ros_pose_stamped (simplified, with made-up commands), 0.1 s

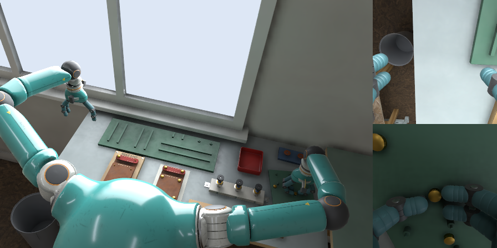R 474 -535 13, -1 0 -100, 0 100 0, 14, tips 0 -16 130, 12 15 130, -12 15 130. L 527 405 130, 0 1 -100, -1 -100 -1, 106, tips 0 62 145, 12 -61 147, -12 -61 147. Base. Camera -392 -209 1158, 69 12 -71, 23 -97 7
right_pose: {position: {x: 0.4740, y: -0.5348, z: 0.0134}, orientation: {x: 0.000, y: -1.000, z: 0.001, w: 0.004}}
right_gripper: {position: 0.0140}
right_thumb: {thumb_x: 0.0000, thumb_y: -0.0161, thumb_z: 0.1298}
right_index: {index_x: 0.0115, index_y: 0.0148, index_z: 0.1303}
right_middle: {middle_x: -0.0115, middle_y: 0.0152, middle_z: 0.1305}
left_pose: {position: {x: 0.5269, y: 0.4050, z: 0.1303}, orientation: {x: -1.000, y: 0.005, z: -0.002, w: 0.005}}
left_gripper: {position: 0.1056}
left_thumb: {thumb_x: 0.0000, thumb_y: 0.0621, thumb_z: 0.1450}
left_index: {index_x: 0.0115, index_y: -0.0607, index_z: 0.1466}
left_middle: {middle_x: -0.0115, middle_y: -0.0605, middle_z: 0.1466}
base: {forward: 0.0000, left: 0.0000, turn_left: 0.000}

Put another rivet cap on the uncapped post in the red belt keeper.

right_pose: {position: {x: 0.4742, y: -0.5348, z: 0.0138}, orientation: {x: 0.000, y: -1.000, z: 0.001, w: 0.004}}
right_gripper: {position: 0.0089}
right_thumb: {thumb_x: 0.0000, thumb_y: -0.0121, thumb_z: 0.1298}
right_index: {index_x: 0.0115, index_y: 0.0108, index_z: 0.1303}
right_middle: {middle_x: -0.0115, middle_y: 0.0112, middle_z: 0.1305}
left_pose: {position: {x: 0.5269, y: 0.4050, z: 0.1304}, orientation: {x: -1.000, y: 0.005, z: -0.002, w: 0.005}}
left_gripper: {position: 0.1062}
left_thumb: {thumb_x: 0.0000, thumb_y: 0.0620, thumb_z: 0.1451}
left_index: {index_x: 0.0115, index_y: -0.0610, index_z: 0.1465}
left_middle: {middle_x: -0.0115, middle_y: -0.0609, middle_z: 0.1465}
base: {forward: 0.0000, left: -0.0001, turn_left: 0.000}
